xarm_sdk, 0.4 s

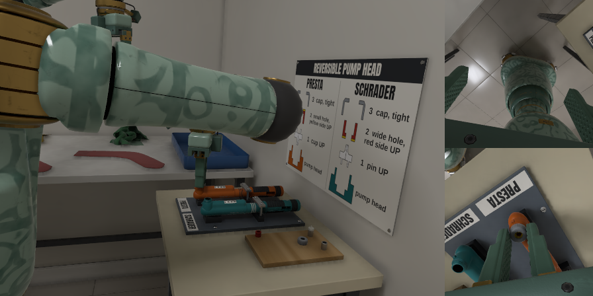R 513 -82 69, 0 0 -100, 81 58 0, 19. L 439 174 320, 0 0 -100, 0 -100 0, 110. Base. Camera -16 -592 330, 74 63 -24, 66 -75 6
right.set_servo_cartesian([513.2, -82.5, 68.7, -180.0, -0.2, 125.7])
right.set_gripper_position(148)
left.set_servo_cartesian([439.0, 173.9, 319.8, 180.0, 0.0, 0.1])
left.set_gripper_position(850)
base.move(0.0, 0.0, 0.0)

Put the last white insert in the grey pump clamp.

right.set_servo_cartesian([513.0, -81.9, 68.8, -180.3, -0.2, 125.7])
right.set_gripper_position(263)
left.set_servo_cartesian([438.9, 173.9, 319.8, 180.0, 0.0, 0.1])
base.move(-0.1, 0.0, 0.0)
